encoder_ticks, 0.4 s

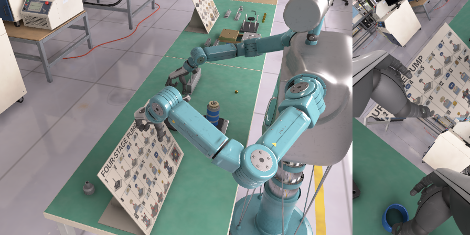R joints 57 37 -59 79 48 -53 36, 610 -207 879, -2 18 -98, 100 9 -1, 44, tips 16 6 124, 16 87 125, 6 44 74. L joints 64 70 -37 96 88 -76 2, 506 386 1108, -5 -13 -99, -94 34 0, 44, tips 15 -6 124, 15 -87 125, 6 -44 74. Torso joints 338. Base. Camera 191 1106 1783, 24 -75 -62, -95 -30 0
2700,2464,1375,2944,2591,1449,2462,44,16,6,124,16,87,125,6,44,74,2778,2846,1623,3138,3054,1181,2074,44,15,-6,124,15,-87,125,6,-44,74,338,0,0,2048

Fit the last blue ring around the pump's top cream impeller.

2679,2446,1370,2905,2575,1488,2451,44,16,6,124,16,87,125,6,43,74,2778,2846,1623,3137,3055,1181,2074,44,15,-6,124,15,-87,125,6,-43,74,338,0,0,2048
